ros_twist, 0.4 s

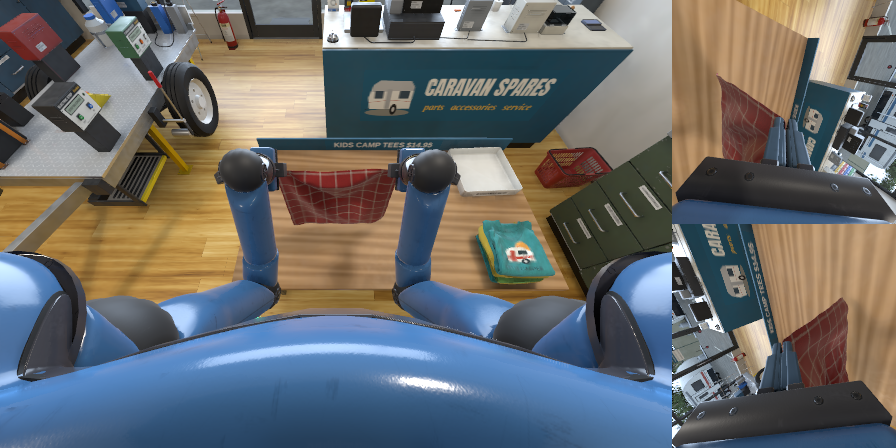R 510 -171 404, 68 0 -74, -74 1 -68, 2. L 511 161 404, 67 0 -74, 74 0 67, 6. Base. Head 0 62. Camera 92 -3 874, 47 0 -88, 0 -100 0

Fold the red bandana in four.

right_twist: {linear: {x: 0.000, y: 0.000, z: 0.000}, angular: {x: 0.00, y: 0.00, z: 0.00}}
right_gripper: {position: 0.000}
left_twist: {linear: {x: 0.000, y: 0.000, z: 0.000}, angular: {x: 0.00, y: 0.00, z: 0.00}}
left_gripper: {position: 0.000}
cmd_vel: {linear: {x: -0.032, y: -0.023}, angular: {z: -0.005}}
head: {pan: 0.00, tilt: 0.00}
